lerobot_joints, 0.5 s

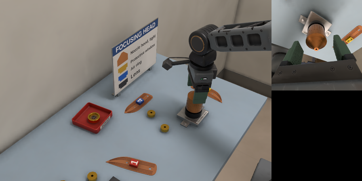R joints 16 4 113 0 62 128, 424 -104 110, 2 0 -100, 59 -81 1, 75. Torso joints 405. Camera 171 650 753, 41 -65 -64, -84 -54 0
{"j1.pos": 16.0, "j2.pos": 4.1, "j3.pos": 112.9, "j4.pos": 0.1, "j5.pos": 62.1, "j6.pos": 127.7, "grip.pos": 80, "t1.pos": 404.9}

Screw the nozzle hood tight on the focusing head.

{"j1.pos": 16.0, "j2.pos": -12.1, "j3.pos": 117.1, "j4.pos": 0.2, "j5.pos": 60.6, "j6.pos": 127.6, "grip.pos": 80, "t1.pos": 404.8}
